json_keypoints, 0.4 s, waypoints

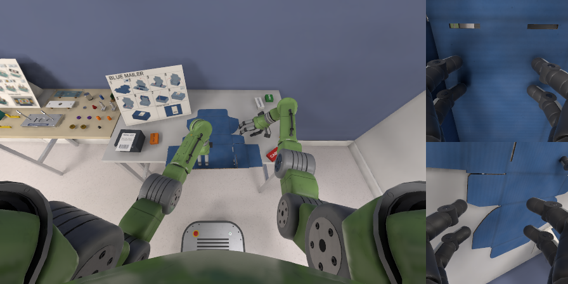R 617 -187 88, 10 55 -83, -23 82 52, 66, tips 18 -41 146, 18 41 147, -18 41 146, -18 -42 147. L 498 50 17, 0 0 -100, 100 1 0, 77, tips 18 46 147, 18 -46 147, -18 -46 147, -18 47 146. Base. Head 0 58. Camera 97 -1 805, 53 0 -85, 0 -100 0
{"right": {"points": [604.2, -253.2, 187.2, 626.7, -222.1, 65.6, 606.6, -151.4, 110.6], "thumb": [18.4, -40.8, 146.4], "index": [18.4, 41.4, 146.8], "middle": [-18.4, 41.0, 146.3], "ring": [-18.4, -41.5, 146.7]}, "left": {"points": [498.7, 50.2, 137.3, 546.7, 50.0, 17.2, 450.1, 49.5, 17.5], "thumb": [18.4, 46.2, 146.9], "index": [18.4, -46.3, 146.5], "middle": [-18.4, -45.9, 146.6], "ring": [-18.4, 46.6, 146.4]}, "base": [0.0, 0.0, 0.000], "head": [0.000, 1.012]}

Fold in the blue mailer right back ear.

{"right": {"points": [610.7, -257.5, 164.9, 633.3, -222.7, 44.2, 621.6, -152.4, 93.4], "thumb": [18.4, -40.1, 146.6], "index": [18.4, 42.0, 146.7], "middle": [-18.4, 40.6, 146.3], "ring": [-18.4, -41.7, 146.8]}, "left": {"points": [488.1, 50.5, 123.7, 536.7, 50.4, 6.6, 455.5, 49.9, 1.2], "index": [18.4, -36.3, 146.7], "middle": [-18.4, -41.8, 147.3], "ring": [-18.4, 52.9, 147.4]}, "base": [0.1, 0.0, 0.000], "head": [-0.002, 1.011]}
